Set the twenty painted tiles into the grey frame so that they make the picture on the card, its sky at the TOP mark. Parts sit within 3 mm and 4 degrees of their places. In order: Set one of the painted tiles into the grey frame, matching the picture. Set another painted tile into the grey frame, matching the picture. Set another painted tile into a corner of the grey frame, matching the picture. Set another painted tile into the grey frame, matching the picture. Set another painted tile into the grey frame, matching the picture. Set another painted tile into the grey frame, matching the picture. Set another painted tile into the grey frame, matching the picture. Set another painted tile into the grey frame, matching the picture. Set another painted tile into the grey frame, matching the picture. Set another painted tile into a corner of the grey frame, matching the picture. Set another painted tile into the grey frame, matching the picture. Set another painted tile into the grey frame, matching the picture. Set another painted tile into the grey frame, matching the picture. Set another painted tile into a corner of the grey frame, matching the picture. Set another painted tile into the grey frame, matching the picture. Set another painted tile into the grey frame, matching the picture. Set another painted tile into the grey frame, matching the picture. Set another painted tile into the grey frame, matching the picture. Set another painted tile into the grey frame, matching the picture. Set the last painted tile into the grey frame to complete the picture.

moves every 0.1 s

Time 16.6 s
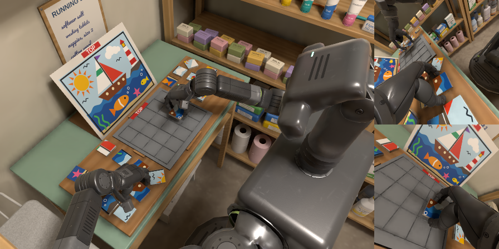C553 R494705425500600500416501554047t515515624i523577625m507577625r490543556l478541551e587687419 L462714348500600500437500422059t515490624i524416625m506416625r490460566l479461560e444647256

L501505500
L501499500
hold
Lm501500500
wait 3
R501500500 Lt500499500
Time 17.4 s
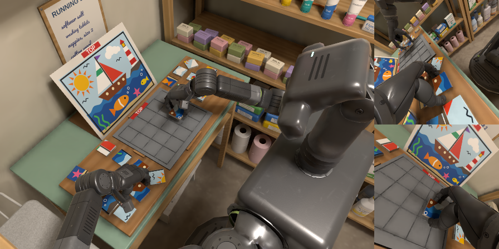C553 R494705425500600500416501554047t515515624i523577625m507577625r490543556l478541551e587687419 L462714348500600500437500422059t515491624i524416625m507416625r490460566l479461560e444647257

R501506499 L500499499t500495500i500505500m500505500
R501512499 L500499499500501501500
R501514499 Lt500495500i500505500
R501512500t501509499i500495500m499496499 Lt500496500i500505500m500505500
R501508500t500503500i500498500m500499500 Lt500496500i500505500m500505500
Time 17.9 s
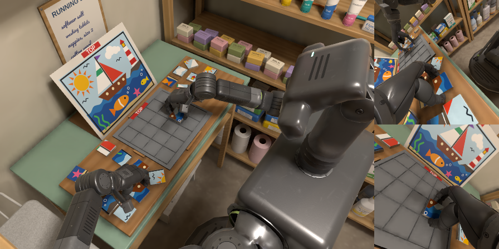C553 R494710425500600499416501554047t515515624i523578625m507577625r490543556l478541551e589689417 L462714348500600500437500423050t515486624i524421626m507421625r490460566l479461560e444647256

R501504500t500499500i500501500m500501500 L501498499t499500500i500501500m499500500
R501501499t500499500i500501500 L501492499t500495500i500501500m500501500l500500499
R501499499t500498500i500502500m500502500 L501485500t501490499i499503499m500502499r500500497l500500497
R501493499t500498500i500503500m500503500 L502480505t501487498i499505499m500505499
R501486501t500496500i500505500m500505500r500499501l500499501 L505479513500499500500r500500497
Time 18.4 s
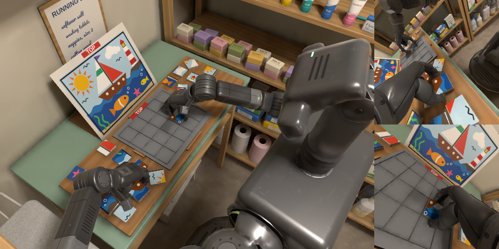C553 R494711425500600500416501554052t515512625i524580625m507580626r490543556l478541551e589689417 L462710348500600500437500423048t515485624i523421625m507422625r490460563l479461557e444646256

R502485506500504500500i500504500r500499502l500499504 L510479530500498500500t501488499i500507500m500507499r500500497l501499497
R505488514500510500500t500498500r500498506l500499503 L514481547500497500500
R510491531500523500500r500499504l501499506 L517486559500497500500r500500497e494498555
R515490548500536500500r501497504l501499504 L519491563500497500500t501488498r500499497l500500498e498499562
R518491559501546500500r501498503l501499504 L520496564500496500500e503501563
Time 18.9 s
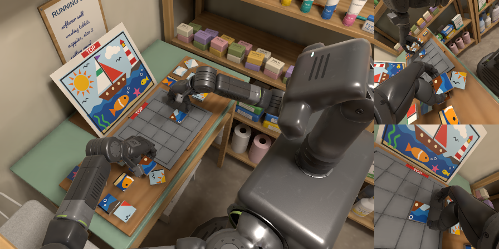C553 R497705436500600499434501575059t515509624i524584625m507584626r490541561l478540557e587688418 L468703370500600499440500420048t515485625i524422626m507422625r490460560l479460554e441644277

R520493564501550500500r500499503 L520500563501496500500i499506499r500499497l500500498e508503561
R520496566501552500500 L518502561501496501500
R520499566501552500500r500500502l500500501 L517504555501497501500
R519503562501550500500r500500502 L513505543501497500500r500499499l500499499
R518505557501546499500r500501501 L509504529
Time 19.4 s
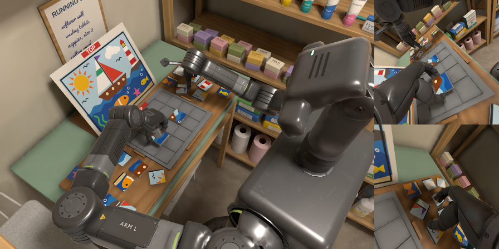C553 R507705467499600499513501599059t515509624i524584625m507584626r490539565l478539559e574684419 L477704399500600499444499417047t515485624i524422626m507422625r490459557l479460552e447647304

R514505544501536499500r500501501 L504502515
R510503531501525499500 L502500505r500499499l500499499
R505501516501514500500 L501499500
R503499506
R501498501
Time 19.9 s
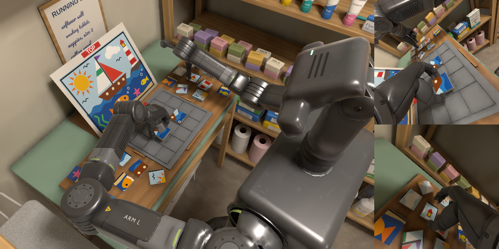C553 R511707482500600499549501587059t515509624i524584625m507584626r490540566l478539560e565678421 L478705403500600500445500416048t515485624i524422626m507422625r490457556l478458551e449647308

hold
R500499499
hold
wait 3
R500498497 L499498497
R499498497
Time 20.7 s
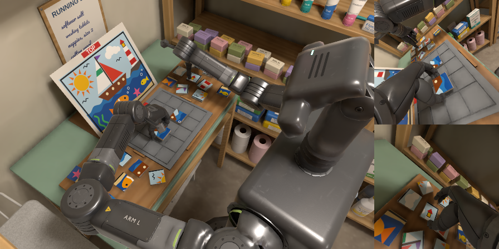C553 R511707482500600500550500587059t515509624i524584625m507584626r490540566l478539560e565678421 L477705403500600500445500416048t515485624i524422626m507422625r490457556l478458551e449647308

hold
hold
hold
R500505499500501500500 L501506499
R499512500e500501500 L500513500
R499516500 L500516499
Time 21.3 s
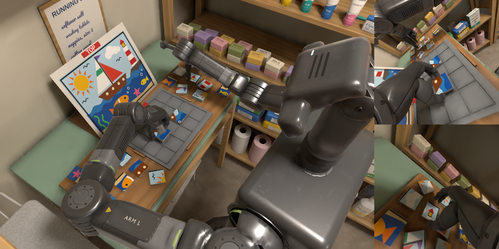C553 R510709482500600500550500586059t515509624i524584625m507584626r490540566l478539560e565678421 L477708403500600500445500416048t515485624i524422626m507422625r490457556l478458551e449649308

R499515500t500503500i500497500m500497500 L500512499500501500500t500491499i500505499m499504499
R500510499t500505500i500495500m500495500 L501507499t500497500i500502500m500502500e501500501
R500506498m500495500 L500504499t500501500i500499500m500499500e501499502
Rt500504500i500495500m500495500 Lt500501500i500498500
Rt500504500i500495500m500495500 L500499498t500502500i500498500m500498500
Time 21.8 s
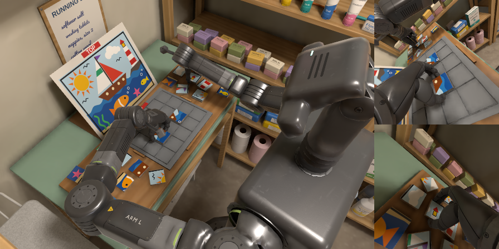C553 R510714482500600500550500586051t515513625i524579625m506579626r490540566l478539560e565679420 L477712403500600500445500417050t515486624i524421626m507422626r490457556l478458551e450650309

Rt500499500i500499500m500499500 L501492498t500502500i500497500m500497500
R500498499t501504500i500499500m500498500 L500486498t500504500i500495500m500495500r500501502l500501501
R500492498t501509499i500498500m500497499r500500498l501500498 L500485495500502501500i500496500r500503503
R500485498t501513498i499495499m500495498r500500497 L500489489500505500500t500502500r500502506l501502505
R497479496500496500500l501500497 L501491475500512500500r500501504l501501504
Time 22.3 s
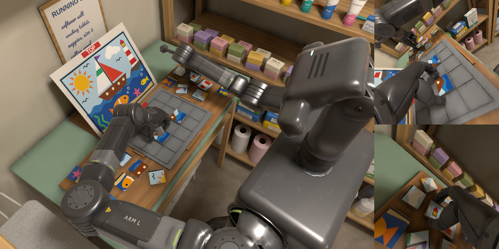C553 R510712482500600500550500586048t515515624i524578626m507578626r490540564l479539558e565679420 L477707401500600500442500418059t515490624i524416626m507416625r490460559l478459552e449648307

R493478491500490500500t500512498i499493499m500492498r500500497l501500497 L500491462500519500500r500500503l501501506
R483480481500476500500r500500497 L500492453500524500500r500500502
R473483472500464500500l500500498 L500495450500526500500r500500502l500501504
R466487466500454500500m499493499r500500497l500500498 L500498448500527500500r500500502l500500502
R464492464500451500500e515504502 L500500449499526499500r500500502e494500473
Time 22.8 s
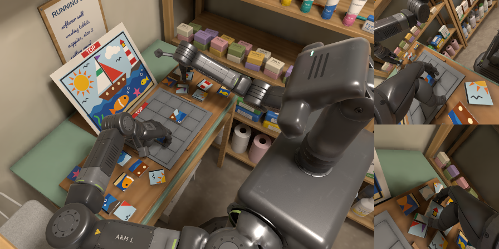C553 R500704472500600500508500600047t515515624i523577625m507577625r491540560l479539555e569680421 L477705380499600501416500446060t515491624i524416626m507416625r490460563l478461559e444649294

R462497463500449501500r500501497l500501498e514502503 L501503451499525499500r500500502e495499476
R463500463500449501500 L501504456499524500500r500500502
R464503463499450501500 L501505464499519500500
R467503467500454500500r499501498l500501498 L500503475499513500500
R474503475500464501500 L500501486500507500500
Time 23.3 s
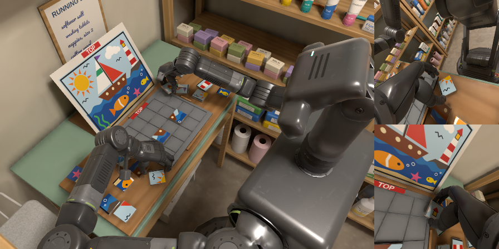C553 R483704455501600500432501573047t515515624i523577625m506577625r490541557l479540552e573681422 L477706361500600501403500477060t515491624i524416626m507416625r490460566l479461559e443649284

R482502482500475501500 L500500493
R491501490499487501500t500512499r500502499l500501499 L501500498500501500500
R496499495499494501500
hold
hold
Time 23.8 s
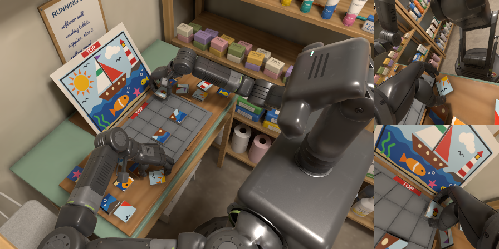C553 R477705450500600500416500554047t515514624i523577625m506577625r490543556l478542551e572680422 L477707360500600501402500480060t515491624i524416626m507416625r490460566l479461559e443649283

R501499500
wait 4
R501499500
L501499500
hold
R501499500
hold
hold
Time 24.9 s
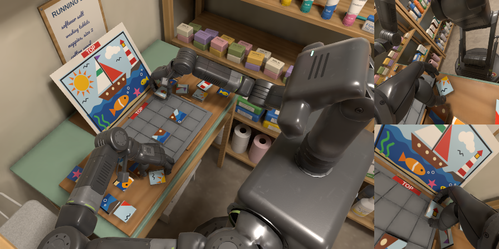C553 R477705451500600500416500554047t514514624i523577625m506577625r490543556l478542551e572680422 L477707360500600501402500480060t515491624i524416626m507416625r490460566l479461559e443649283

R501505499 L501506499
R500511499 L501512499500499500500
R500515499 L501517499
R500511499t500510499i500496500m500496499 L500516499t500497500i500502500m500503500
R501508499t500503500i500499500m500498500 L500512499t500495500i500504500m500505500
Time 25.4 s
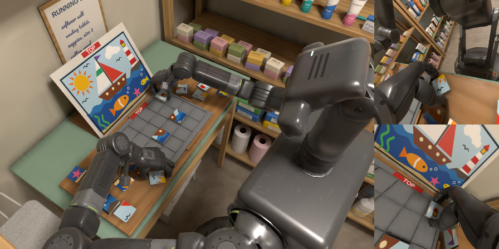C553 R477711451500600500416500554048t514514624i523577625m506577625r490543556l478542551e572682421 L477713360500600500402500479058t515489624i524417626m507417626r490460566l479461559e444652283

R501504499t500499500i500501500m500501500 L501506499500500500500t500495500i500504500m500505500
Rt500499500i500501500m500501500 L501501500t500495500i500505500m500505500
R500498499t500498500i500502500m500502500 Lt500496500i500505500m500501500
R500492499t500498500i500503500m500502500 Lt500501500i500505500
R501486500t500495500i500505500m500505500r500499501l500499501 L500498499t500499500i500501500m500502500
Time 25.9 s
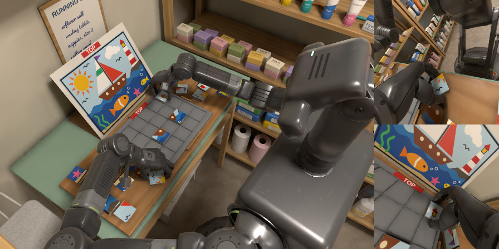C553 R477710450500600500416500554053t514511624i523580625m506580626r490543556l478542551e572682421 L477714360500600500402500479050t515487625i524422626m507421626r490460566l479461559e444653284

R502486500500502500500t500497500r500499502 L500493499t500494499i499502499m500504499r500500499l500500499
R503490501500505500500r500498506l500499504 L500486499500499500500t501488498i499504499m499506498r500500497l500500497
R506493503500510500500t501500500r500499505l501497505 L500480501500496500500t501487498l501500497
R510494506500515500500r500499503l501498506 L498479504500491500500i500506500m500506499r500500497e496488496
R513495508500519500500r500498503 L495482511500479500500r500500497l501499498e496489493
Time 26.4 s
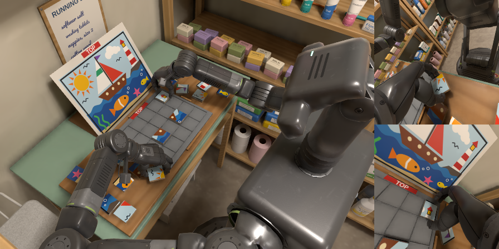C553 R480706452500600499426500567059t515509624i523584625m506584626r490541561l479539557e572681421 L477707361500600500404500471048t515485624i524422625m506422625r491460562l479461556e443650282

R514496509500520500500r500498503l500501503 L492485518500467500500l500500498e497491491
R513497509500521500500r500499503l500500502 L490490522500458500500m500507499r500500497l500500498e497491488
R513498509501521499500 L489492524500454500500r500500497l500500498
R513498508501521499500r500501501 L488495525501453500500
R514498508500521500500r500501501 L488496526501453500500t500488499r499499498l500499498
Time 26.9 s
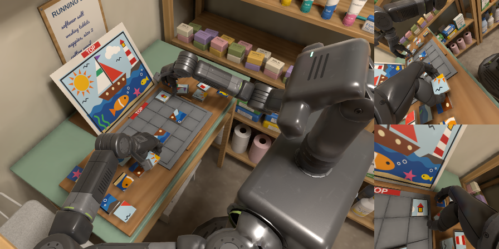C553 R486705457500600500454500589059t515509624i523584625m506584626r490540565l478539559e572683420 L471704373500600499447499415048t515485624i524422626m507422626r491460559l479460553e441646278

R514499509500521500500r500501501 L489497525501454501500
R514500509500520500500 L490498525501454501500
R513500509500520500500r500500501e495498499 L490499525501454501500r500499499l500499499
R513501508500521500500 L489500526501453500500
R513501508500520499500 L489501525500453501500
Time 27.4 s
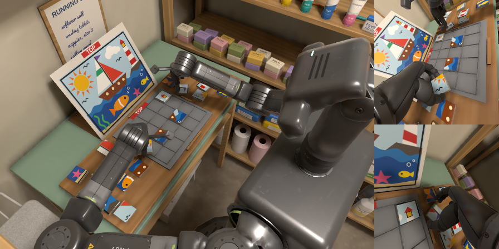C553 R493706462499600500487500599059t515509624i523584625m506584626r490540566l478539559e570683418 L465704385501600500522500402048t515485624i524422626m507422626r490459557l478458552e442647286

R512501507500519499500 L488502525500452501500r500499499l500500499
R510500507501515500500 L488502525500453501500
R507500504501511500500 L489502523500457501500
R504499502500506500500 L493502518500466501500e516507538
L495501512500476501500
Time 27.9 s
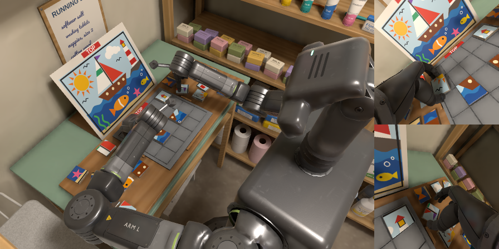C553 R496707464500600500506500600059t515509624i523584625m506584626r490540566l478539559e567683417 L461705395501600500576499435048t515485624i524422626m507422626r490458556l478459551e449654305

L497500506500486501500
L499499502500493501500
L500499499
R501499499
R501499499
hold
L500499499
hold
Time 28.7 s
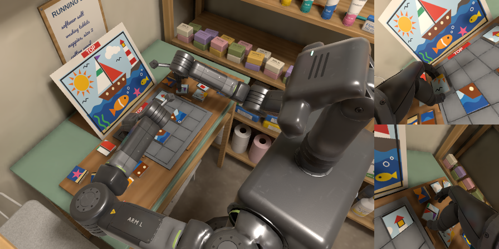C553 R496707464500600500507500600059t515509624i523584625m506584626r490540566l478539559e567683417 L460705397500600500584500446048t515485624i524422626m507422626r490458556l478459551e452654309

hold
R500498498
L500499498
hold
R500499499
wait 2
R501505499 L500505499
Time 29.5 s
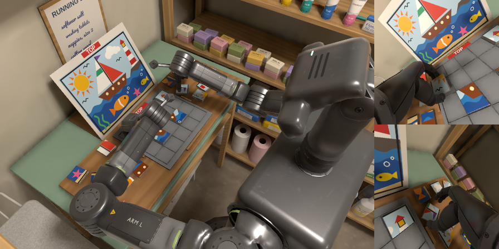C553 R496707464500600500507500600059t515509624i523584625m506584626r490540566l478539559e567683417 L460705397500600500584500446048t515485624i524422626m507422626r490458556l478459551e452654309

R501512499 L500512500500501500500
R501517499 L501515500
R500515499t500503500i500497500m500497500 L501512499t501491499i499504499m499505499r500499500
R501511499t500505500i500495500m500495500 L501508499t500497500i500501500m500502500
R500505499t500505500m500495500 L500504499t500501500i500499500m500499500r500501500
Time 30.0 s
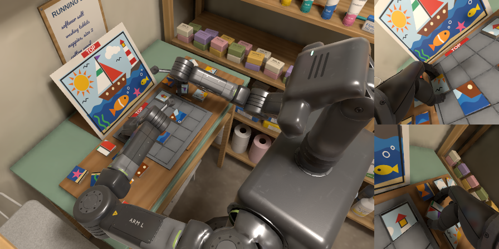C553 R496714464500600500507500600055t515511624i523581625m506581626r490540566l478539559e568685416 L460711397500600500583500445048t515485624i524422625m506422626r490457556l478459551e453657309

Rt500505500i500495500m500495500 Lt500501500i500499500r500501500
R500500499t500499500i500495500m500494500 Lt500502500i500498500m500498500
Ri500499500 L500492498t500502500i500497500m500497500
R501498498t500504500i500499500m500498499 L500486498t500505500i500495500m500495500r500500501l500501501
R501492498t501511499i500499500m500499499r500501498l501501498 L499485498500503500500t500503500r500502503
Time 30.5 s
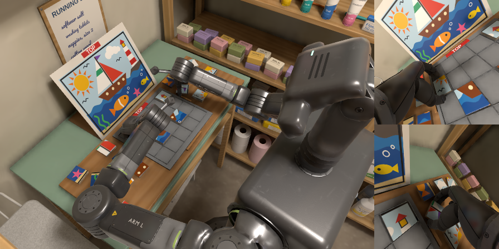C553 R496714464500600500507500600050t515512625i523577626m506576626r490540566l478539559e568686416 L460709397500600500583500445057t515490624i524417626m507417626r490458557l478459551e452657309

R500486498t501515498i500495499m500497498r500500497 L496490498500507500500r500501506l501502505
R498480497500496500500t500512499l501501497 L490493497500514500500l501501504e490490486
R496479494500490500500t500512499i500492499m500492499r500500497 L485494495500522500500r500500503e486487478
R490480487500476500500t500511499r500500497l500500498 L481494493500528500500r500500502l500500504
R485484480500463500500i499493499m500493499l500500498e517496511 L480495492500530500500r500500502
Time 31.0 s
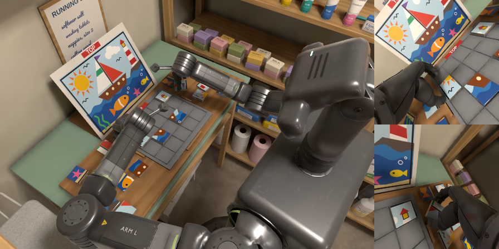C553 R494706461500600499486500599047t515514624i524577625m506577626r491540562l479540556e569684418 L453706396500600499561500421060t515491624i524416626m507416626r490460563l478461557e447652301

R481488475500453500500t501513498r500500497l500500498 L479496493501531500500l500500504
R480491474500449500500 L478497494501531500500r500500502l500500502
R479495473500447500500r500500497l500501498 L479498494500531500500r500500502
R479496474500447501500 L479498493500531500500l501500500
R479497474499447501500 L479498493500531500500
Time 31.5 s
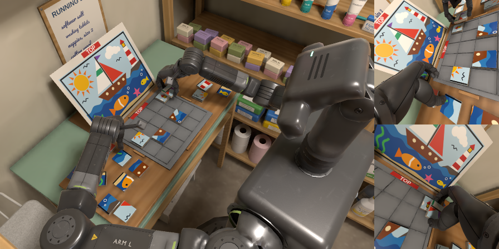C553 R484703449501600500415501553047t515514624i523577625m506577626r491540558l479541553e577681423 L443705393499600499513499401060t515491624i524416626m507416626r490460566l479461560e443648292

R479497474499447501500r499501498l500501498 L478499493501531500500
R478499473499447501500 L479501494501532499500
R478500473499447501500 L480502494500532499500
R478501473499447501500r500502499 L481502494500530500500
R478501473499447501500 L483502494500528501500
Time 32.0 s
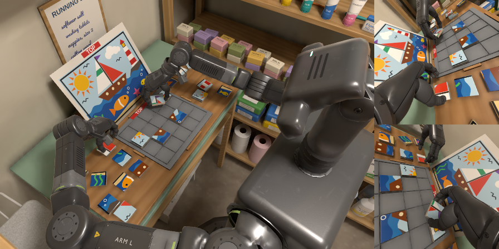C553 R473704436501600500406501467047t515514624i523577625m506577626r490542556l478542551e568674426 L432706390500600500463500407060t515491624i524416626m507416626r490460566l479461560e445650295

R480502474500449501500 L487501495501522500500
R482502476500454501500 L492499497501516500500
R486501481500463501500 L495499497500509500500
R490500486500474501500
R496499493500486500500
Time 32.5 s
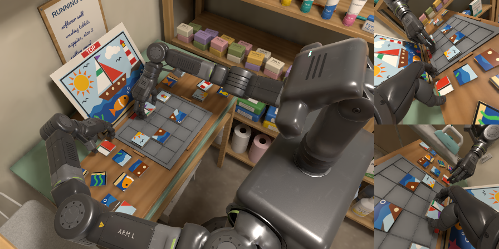C553 R465705427500600500443500418047t515514624i523577625m506577626r490543556l478542551e548664421 L429707389500600500446501416060t515491624i524416626m507416626r490460566l479461560e447650302

R499499496500494500500 L502499499500500501500
hold
L501499500
hold
R501499500
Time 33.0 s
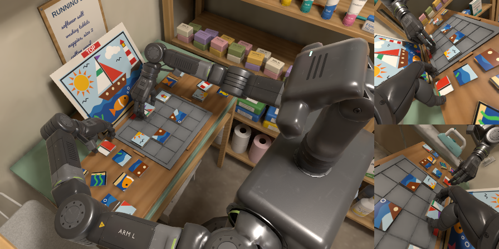C553 R465705427500600500445500416047t515514624i523577625m506577626r490543556l478542551e546663420 L429707389500600500446500416060t515491624i524416626m507416626r490460566l479461560e447650302

hold
hold
hold
R502498500 L502498499
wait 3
R501506499500498500500 L502506499
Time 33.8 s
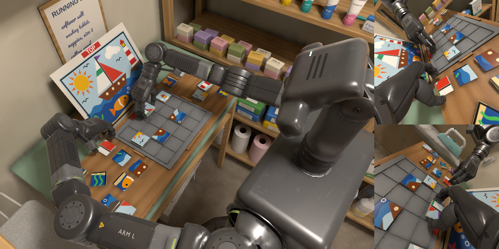C553 R465705427500600500445500416047t515514624i523577625m506577626r490543556l478542551e546663420 L429707389500600500446500416060t515491624i524416626m507416626r490460566l479461560e447650302

R501512499 L502512499
R501515499500498500500 L502517500
R501512499t501509499i500496500m500495499 L501516500t500497500i500502500m500503500
R501508499t500503500i500498500m500498500 L502512500500501500500t500495500i500504500m500505500
R501504499t500499500i500501500m500501500 L501506499t500495500i500504500m500505500
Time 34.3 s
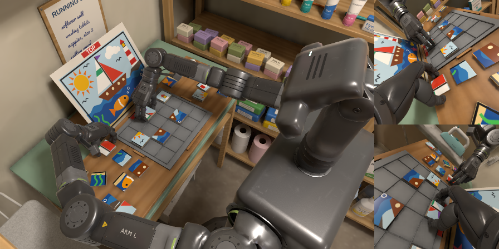C553 R465711427500600500447500415048t515514624i524577625m506577626r490543556l478542551e545664419 L429714389500600500446500416056t515489624i524418626m507418626r490460566l479461560e449654303

Rt500499500i500501500m500501500 Lt500496500i500505500m500506500
R501498499t500498500i500502500m500502500 Lt500496500i500505500m500506500
R501492499t500498500i500503500m500503500 Lt500501500i500505500m500501500
R501486500t500495500i500505500m500507500r500499501l500499501 L501498499t500499500i500501500m500501499
R503485503500503500500t500497500m500505500r500497503 L501492499t500494500i500501500m500503499
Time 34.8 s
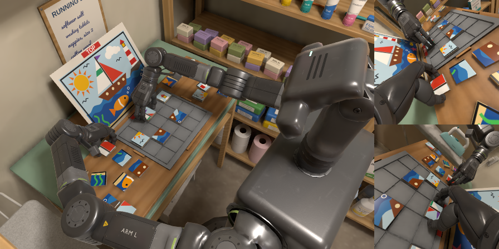C553 R465709427500600500447500415055t515511624i524581625m506581626r490542556l478541551e545664419 L429714389500600500445500416050t515488625i524423626m507422626r490460566l479461560e449654304

R505488509500509500500t500499500i500503500r500498506l500498505 L502485500t501489499i500503499m500505499r500500497l500500497e497490499
R510491521500521500500l501499504 L506479503t501487498i499505499m499506499
R515491533500532500500m500500499r500500503l501498504 L512478507
R519493541500540500500r500500502l501499504 L527479516t500488498i499507499m499508498r500500497l501500498
R520493544500543500500r500500502l500500504 L540481526l501499498
